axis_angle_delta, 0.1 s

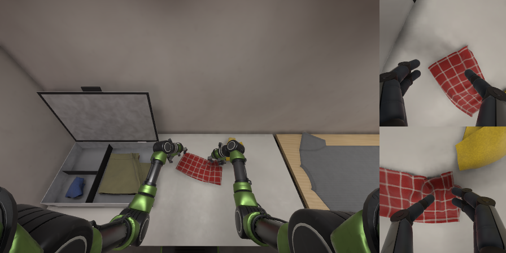R 514 -177 73, 5 0 -100, -13 -99 -1, 33, tips 0 -25 145, 12 25 147, -12 25 147. L 538 81 106, 11 0 -99, 50 -87 6, 86, tips 0 52 145, 12 -52 147, -12 -51 147. Base. Head 0 52. Camera 109 0 979, 62 0 -79, 0 -100 0

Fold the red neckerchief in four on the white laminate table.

right position: 1.1 -0.5 -1.0; rotation: 0.00 0.31 0.95 3.4; gripper: 3.0; thumb: 0.0 0.2 -0.1; index: 0.0 -0.2 -0.1; middle: 0.0 -0.2 -0.1
left thumb: 0.0 0.0 0.0; index: 0.0 0.0 0.0; middle: 0.0 0.0 0.0
base: 0.0 0.0 0.0
